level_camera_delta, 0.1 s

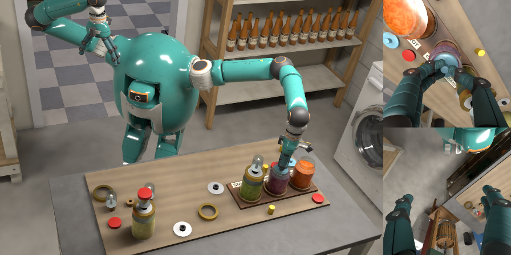R -262 861 1451, 0 100 0, 94 0 -34, 126, tips 0 -75 146, 12 74 147, -12 74 147. L 458 1105 1182, 0 100 0, -34 0 -94, 4, tips 0 10 145, 12 -11 146, -12 -11 146. Base. Camera 1259, 7 63 78, 99 -10 0

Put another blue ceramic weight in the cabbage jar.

R500500500 L500502500500500500496t500490496i500508496m500508496
